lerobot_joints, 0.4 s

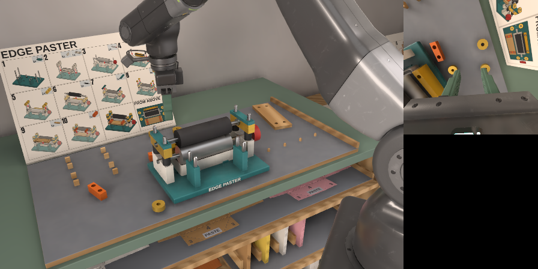R joints 15 54 64 0 62 -54, 635 -225 919, -1 0 -100, 62 -78 0, 40. Torso joints 486. Base. Camera 122 483 1319, 44 -76 -48, -87 -49 -4
{"j1.pos": 15.3, "j2.pos": 54.3, "j3.pos": 64.0, "j4.pos": 0.0, "j5.pos": 62.0, "j6.pos": -53.6, "grip.pos": 36, "t1.pos": 486.0, "forward.pos": 0.0, "left.pos": 0.0, "turn_left.pos": 0.0}

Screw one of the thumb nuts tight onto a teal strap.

{"j1.pos": 14.0, "j2.pos": 62.3, "j3.pos": 53.4, "j4.pos": 0.1, "j5.pos": 64.0, "j6.pos": -69.9, "grip.pos": 36, "t1.pos": 486.1, "forward.pos": 0.0, "left.pos": 0.0, "turn_left.pos": 0.0}
